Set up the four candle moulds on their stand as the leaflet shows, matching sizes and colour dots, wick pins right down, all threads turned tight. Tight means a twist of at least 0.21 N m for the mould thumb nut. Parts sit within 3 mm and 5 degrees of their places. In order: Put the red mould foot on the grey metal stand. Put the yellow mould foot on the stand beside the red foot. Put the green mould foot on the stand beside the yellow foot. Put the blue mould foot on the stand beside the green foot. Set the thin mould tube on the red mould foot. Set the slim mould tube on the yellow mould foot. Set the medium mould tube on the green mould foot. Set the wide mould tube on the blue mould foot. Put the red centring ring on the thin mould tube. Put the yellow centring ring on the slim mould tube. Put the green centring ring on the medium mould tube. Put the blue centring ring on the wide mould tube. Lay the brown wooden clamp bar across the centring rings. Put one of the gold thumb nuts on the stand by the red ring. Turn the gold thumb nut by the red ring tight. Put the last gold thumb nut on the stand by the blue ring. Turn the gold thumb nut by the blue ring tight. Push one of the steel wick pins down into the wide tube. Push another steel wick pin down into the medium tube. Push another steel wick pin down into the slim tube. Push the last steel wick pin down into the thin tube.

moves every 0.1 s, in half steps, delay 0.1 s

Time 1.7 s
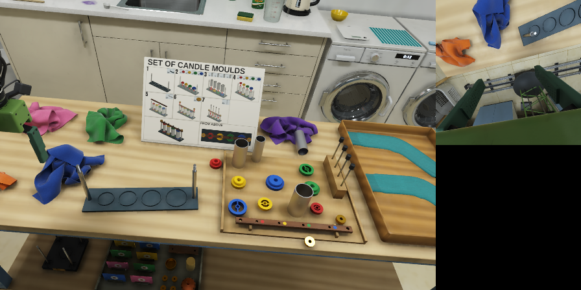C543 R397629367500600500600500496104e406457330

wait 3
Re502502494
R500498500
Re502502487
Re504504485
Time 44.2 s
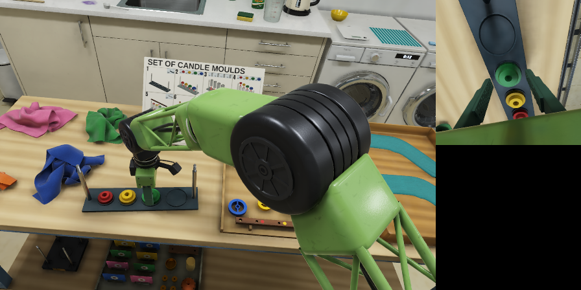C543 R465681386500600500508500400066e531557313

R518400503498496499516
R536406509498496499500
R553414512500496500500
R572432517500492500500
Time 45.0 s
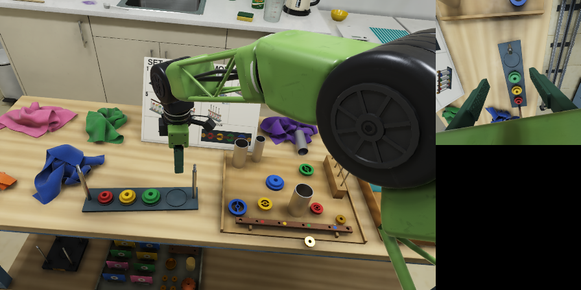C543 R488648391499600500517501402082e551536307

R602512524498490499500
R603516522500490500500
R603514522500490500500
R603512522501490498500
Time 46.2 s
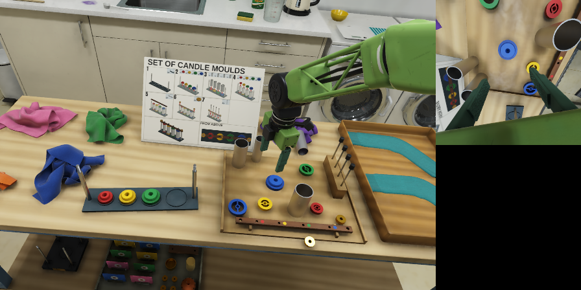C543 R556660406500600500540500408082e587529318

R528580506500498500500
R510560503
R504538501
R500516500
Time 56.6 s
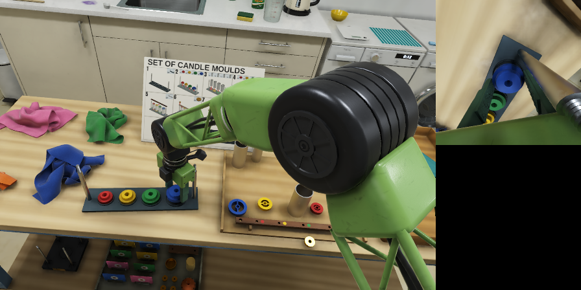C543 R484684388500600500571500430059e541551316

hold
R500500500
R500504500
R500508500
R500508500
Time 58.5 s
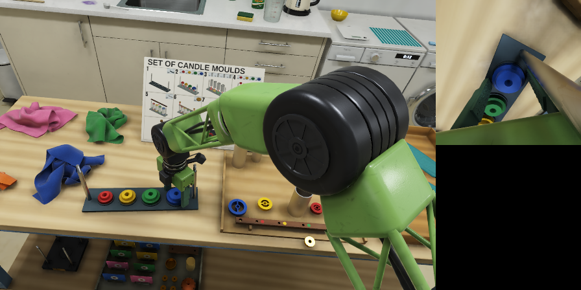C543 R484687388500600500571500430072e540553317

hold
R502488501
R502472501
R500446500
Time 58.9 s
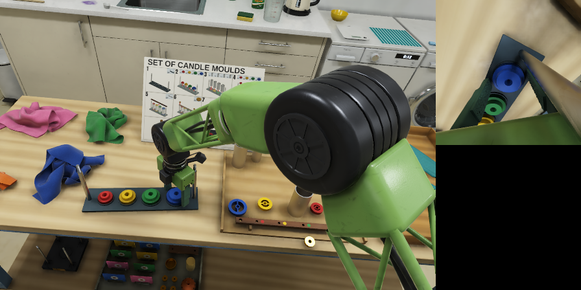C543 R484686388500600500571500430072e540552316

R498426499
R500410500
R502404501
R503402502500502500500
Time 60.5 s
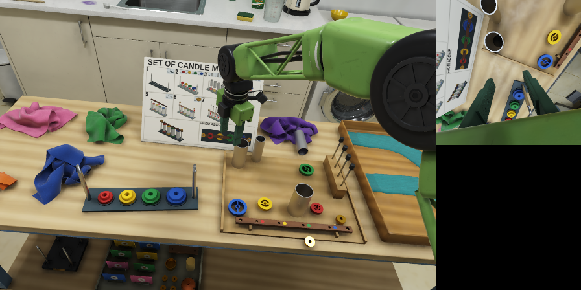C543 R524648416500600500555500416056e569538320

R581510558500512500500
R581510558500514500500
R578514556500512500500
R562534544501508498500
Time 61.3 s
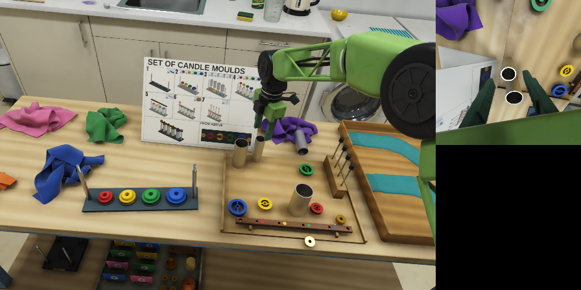C543 R550659435500600499543500410056e583547335

hold
hold
R500500500
R500502500
R500508500
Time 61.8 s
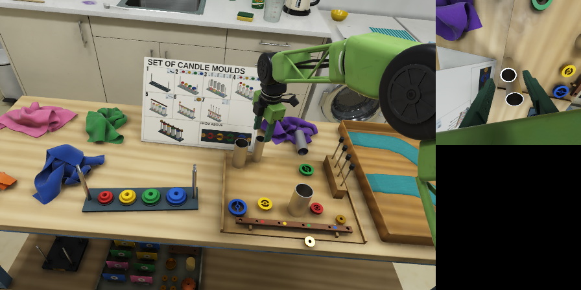C543 R550660435500600500542500409056e583548336

R498514499
R498528499
R500538500
R500544500
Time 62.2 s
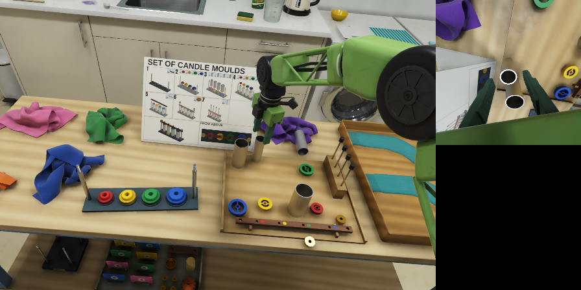C543 R549664435500600500542500409056e582549337

R500540500
R500528500
R500518500
R500508500
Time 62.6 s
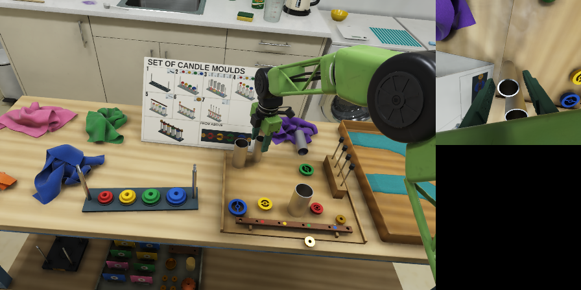C543 R549672435500600500542500409056e582553339

R500504500
hold
hold
R500500500500500500467
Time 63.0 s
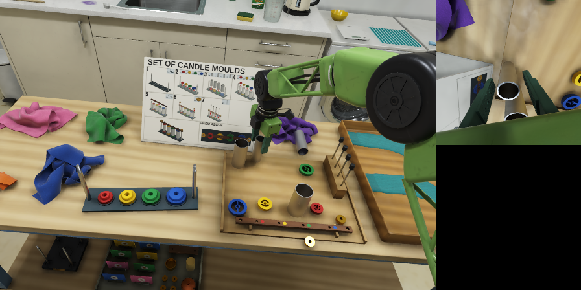C543 R549673435500600500542500409056e582553339

hold
hold
hold
hold
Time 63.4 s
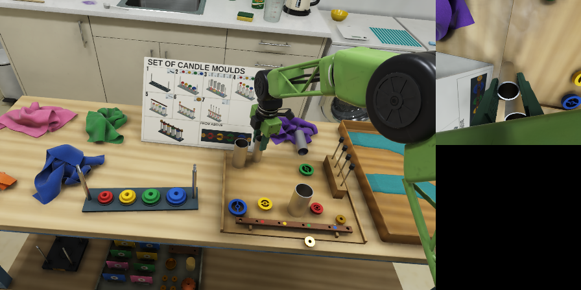C543 R549673435500600500542500409034e582553339

hold
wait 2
R500486500
R500470500
R500444500
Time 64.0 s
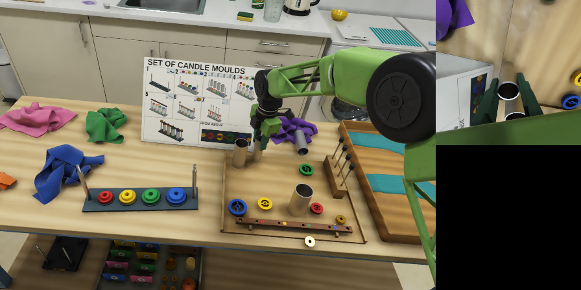C543 R549672435500600500542500409033e582553339

R498422499
R492404497
R483404492500502500500
R460418483500504500500
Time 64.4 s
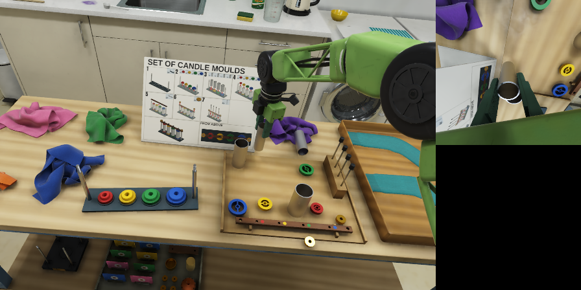C543 R549656434500600500542500409033e583546334

R436438472500506500500
R416466465500506500500
R408490459498508499500
R406502459500508500500
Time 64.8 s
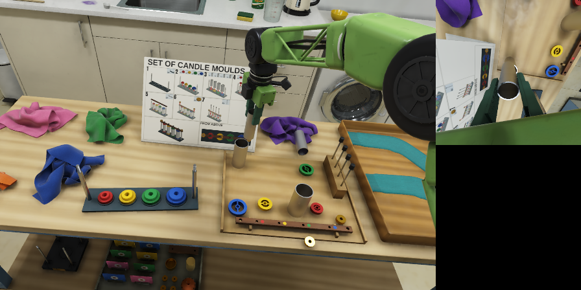C543 R536642429500600500539500408033e577541327

R406506459500508500500
R407504458500508500500
R404508458499508502500
R404506458499508502500
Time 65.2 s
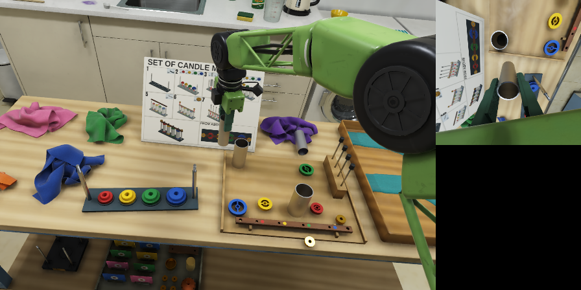C543 R515643420501600500533500405033e565542323

R406504459500508500500
R406506459500508500500
R405506456500508500500
R405506456500508500500
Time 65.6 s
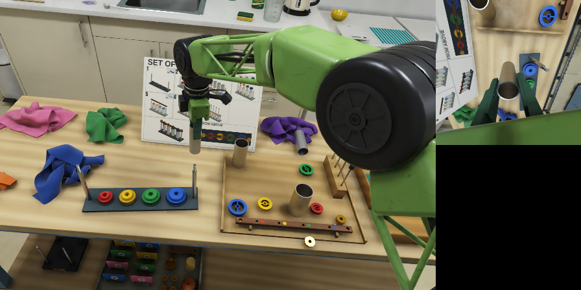C543 R493644410500600500526500404033e553545319

R407506458502508501500
R406506459500508503500
R404504458499508502500
R406508459500508500500
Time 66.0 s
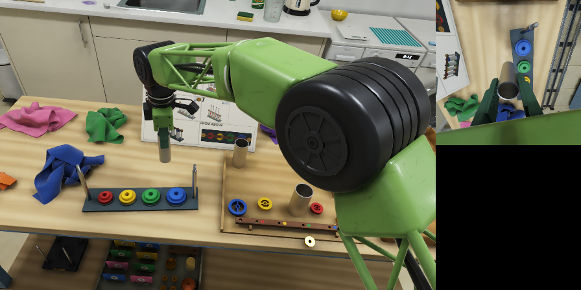C543 R472645401500600500520500402033e541549314

R406508459500508500500
R407504458500508500500
R407510458500508500500
R410524460500506500500
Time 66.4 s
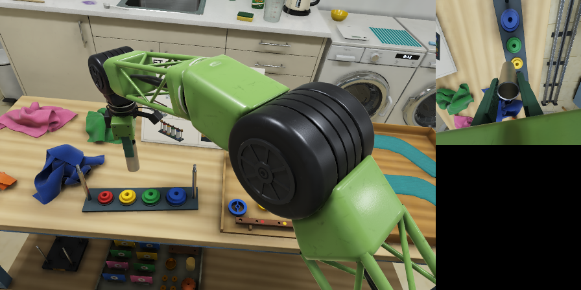C543 R451647392500600500514500401033e528557310

R419542464500506500500
R441562476
R468570486500502503500
R486558495500502503500
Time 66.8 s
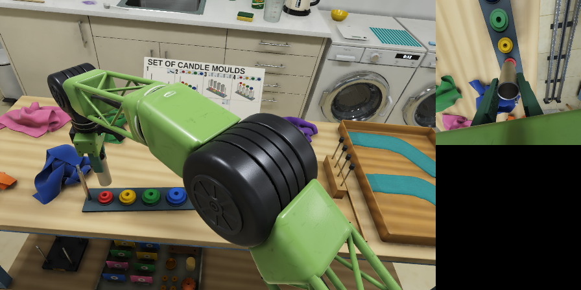C543 R433656384501600500510500400033e516567308

R497536498
R500514500
hold
R500500500
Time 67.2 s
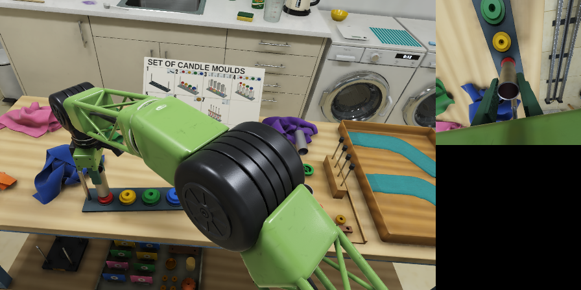C543 R431665383500600500509500400033e514571309

hold
hold
R500502500
R503506500
R503510500
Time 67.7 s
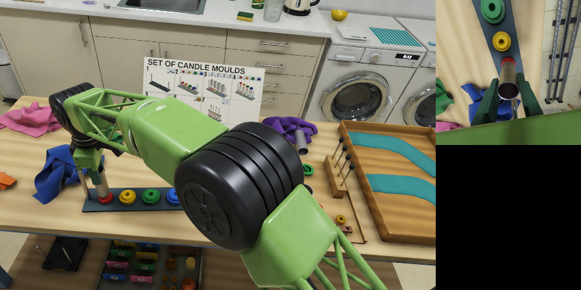C543 R431665383500600500509500400033e514571309

R500508500
R500510500
R500510500
R500510500
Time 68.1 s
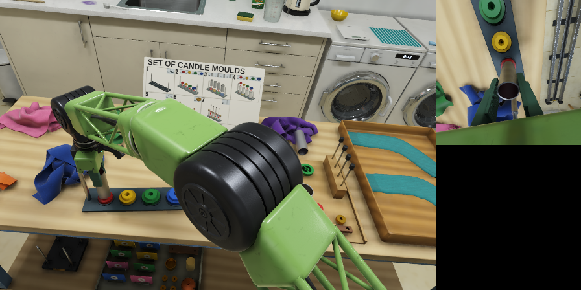C543 R432668383500600500509500400033e514571309

R500510500
R500508500
R500508500
hold
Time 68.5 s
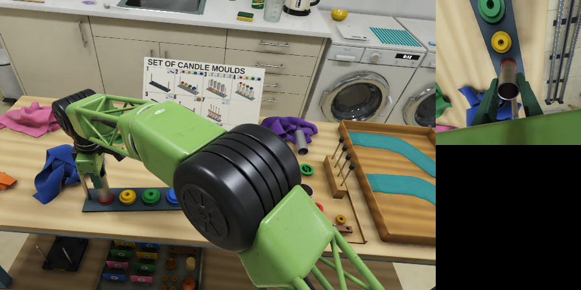C543 R432670383500600500509500400033e514572309

hold
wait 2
R500502500500500500513
hold
hold
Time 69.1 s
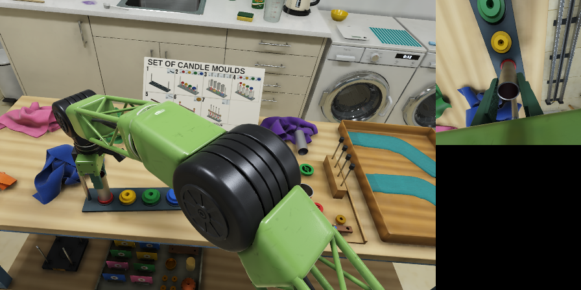C543 R432670383500600500509500400036e514572309

hold
hold
hold
R500486500
R500468500
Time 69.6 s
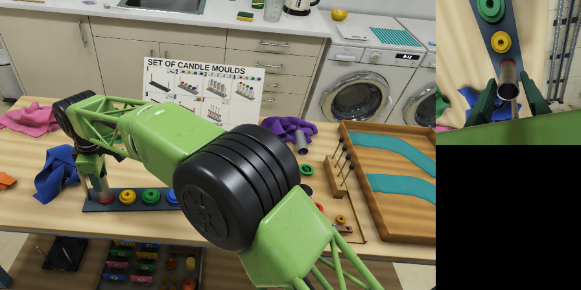C543 R432670383500600500509500400046e514572309

R504442501
R514428508500496500512
R546438522500486500500
R576466535498476499500
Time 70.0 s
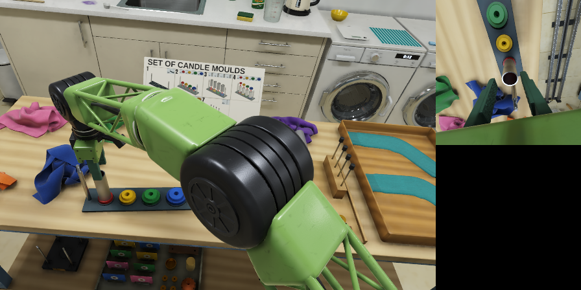C543 R434657385499600500512500401048e516568308

R590486543498472499500
R595494544500470500500
R596498545500470500500
R598498546500470500500
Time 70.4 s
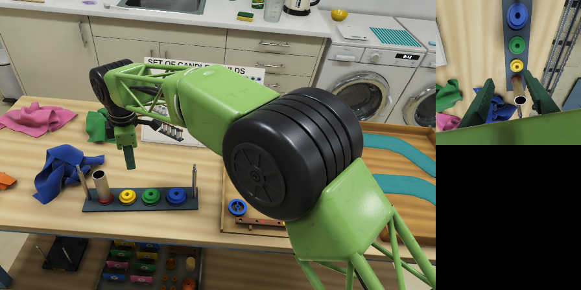C543 R455654394500600500533500406058e528558312

R595500546500470500500
R596496545501470498500
R596498545501470498500
R596500545500470500500
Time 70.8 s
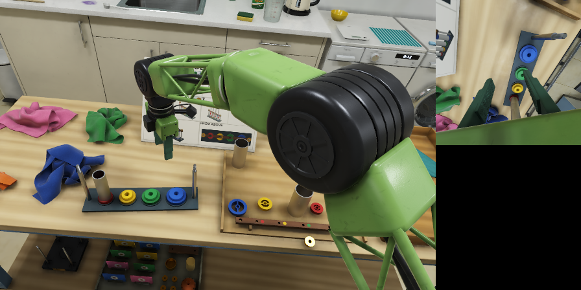C543 R476654404500600500554500416058e541552317

R598498546500470500500
R596498545500470500500
R596500545498470499500
R596498545500470497500
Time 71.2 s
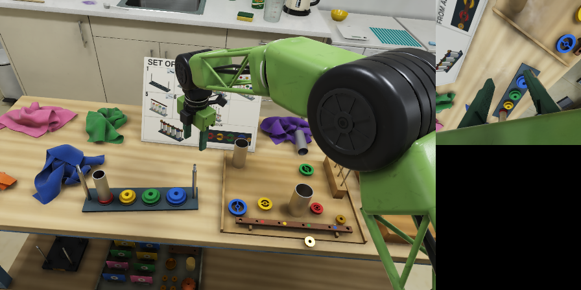C543 R498653414499600500573500431058e554548322

R596498545501472498500
R595498544500472500500
R590500543500472500500
R578500539500474500500
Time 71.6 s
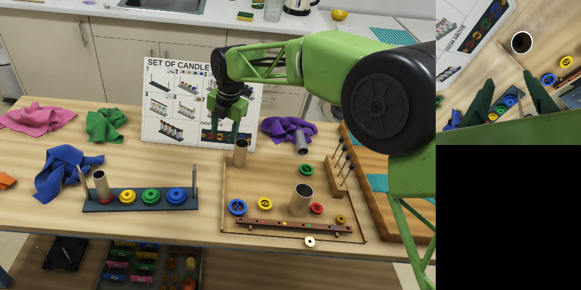C543 R520653424500600500586500449058e566547327

R557498528500482500500
R535500516500490500500
R515500506
hold
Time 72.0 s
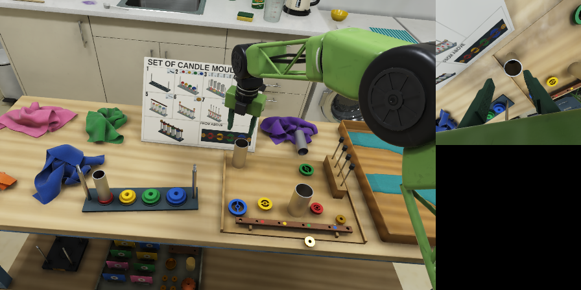C543 R531653429499600500592500460058e573547331

R502500501501500498500
hold
hold
B500500499
B500500489
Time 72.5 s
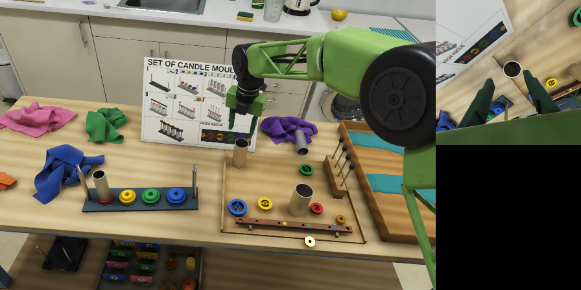C543 R531653429500600500592500460058e573546331

B500500476
B500500468
B500500474
hold
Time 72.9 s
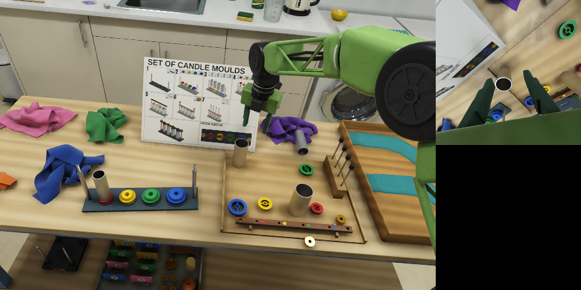C543 R546653435500600500589500455058e582546334

hold
R497500500
hold
hold
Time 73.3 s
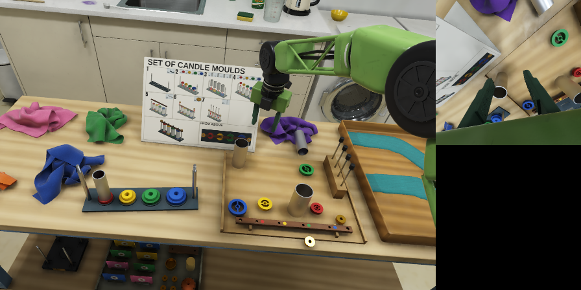C543 R550653437500600500588500453058e584547335

R510504503500496500500
R524508508500492500500
R547516518500488500500
R564522525500482500500
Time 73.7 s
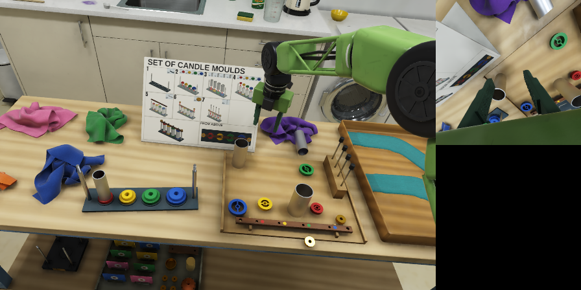C543 R553654438500600500590500456058e586547336

R577528530500476500500
R586530532502474501500
R589532532503474500500
R589532532501474498500
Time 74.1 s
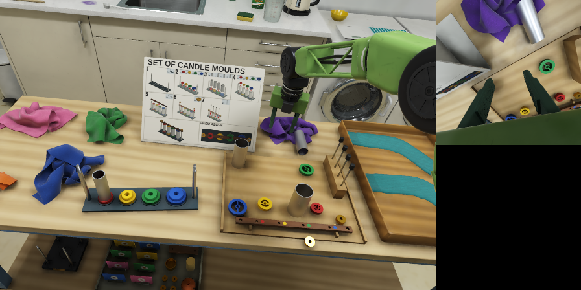C543 R569660444500600500596500472058e595550341

R588532533500474500500
R584536531500474500500
R563550522501480498500
R539560514501488498500
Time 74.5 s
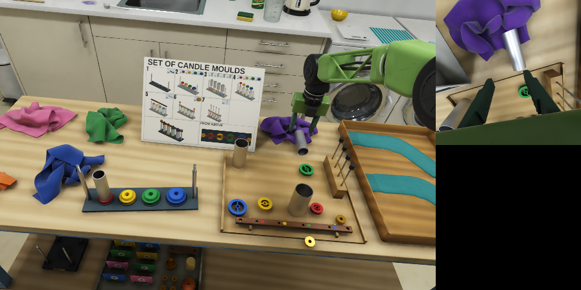C543 R589667451500600501600500492058e605555347

R517550508
R506532502
R500514500
hold
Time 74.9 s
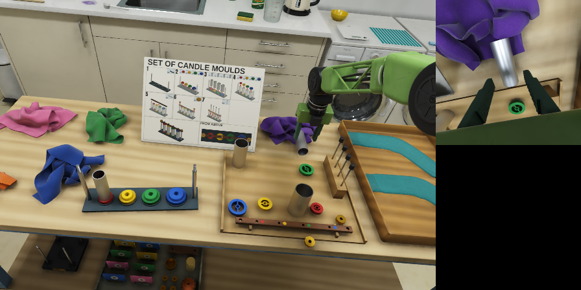C543 R594678453500600501600500497058e608560351

hold
R500500500
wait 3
R500500497
hold
hold
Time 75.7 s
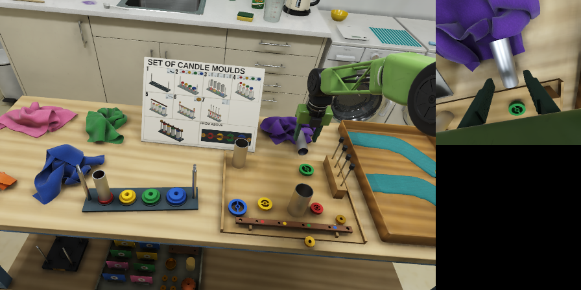C543 R594678453500600501600500497058e608560351

hold
R499506502
R500514503502500501500
R500526503
R499534502
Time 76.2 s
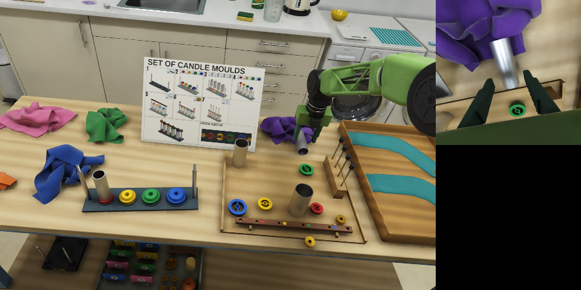C543 R594680453500600502600500497058e608561351

R499540502
R500536500
R500526500
R500516500
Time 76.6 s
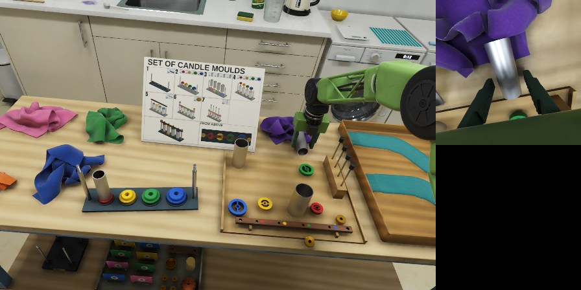C543 R594688453500600502600500497058e607565354

R500508500
hold
hold
hold
R500500500501500498470
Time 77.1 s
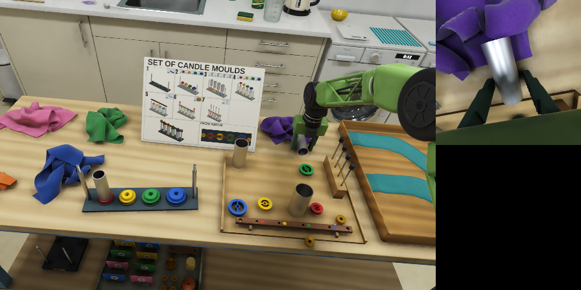C543 R594690453500600502600500497058e607566354

hold
hold
hold
hold
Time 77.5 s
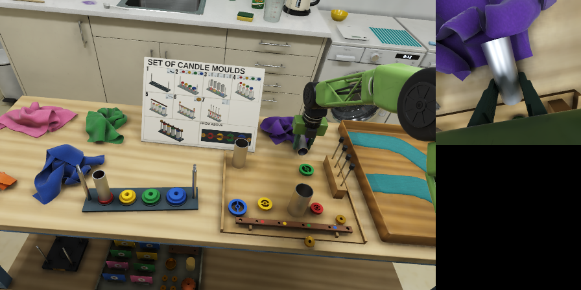C543 R594690453500600502600500497039e607566354

hold
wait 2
R500494490
R500488480
R499482464
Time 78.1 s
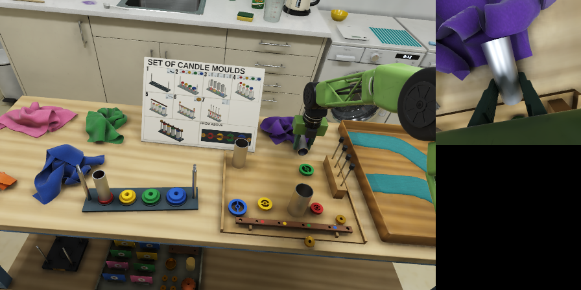C543 R594690452500600502600500497039e607565354

R498482456
R499470454
R494458458499502502500
R474458461499514502500
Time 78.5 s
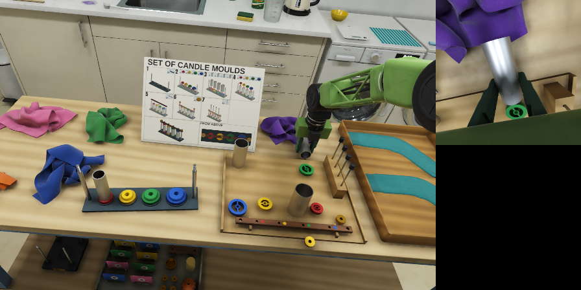C543 R594685444500600503600500497039e607556348

R450466463497528500500
R439482464497532500500
R438494463497534500500
R438500463499536502500
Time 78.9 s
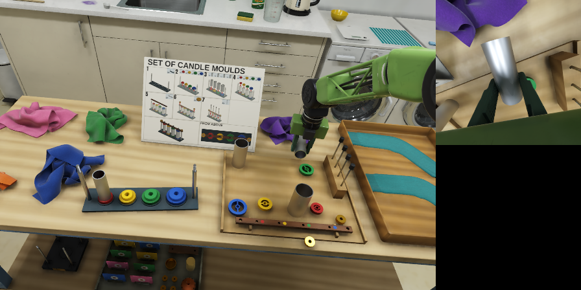C543 R585678435500600502598500480039e602548341

R438500463499536502500
R439500462497534500500
R439504464498534499500
R441514466500532500500
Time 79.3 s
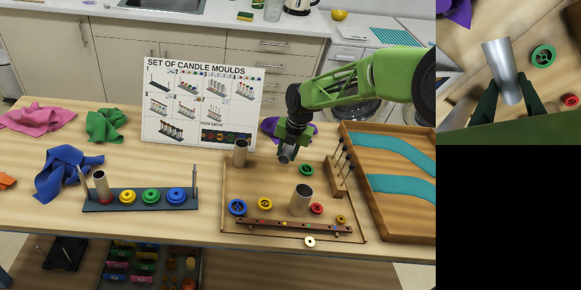C543 R571678427500600500589500454039e594545337

R448526469499528502500
R467534480499518502500
R486536492500508500500
R497530498
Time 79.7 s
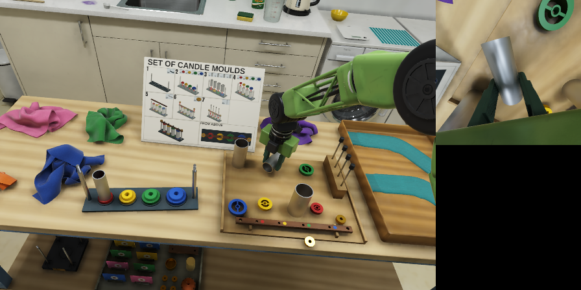C543 R560683420500600500577500437039e587546335

R500520500
R500508500
hold
hold
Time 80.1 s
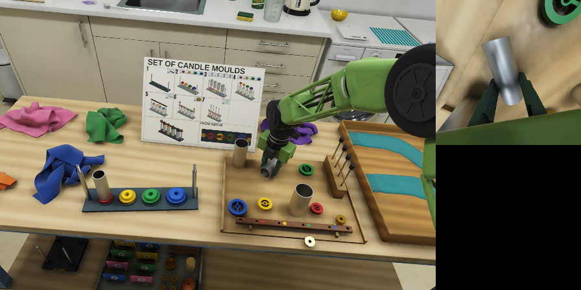C543 R559688420500600500577500436039e586548337

hold
R500500500500500500519
hold
hold
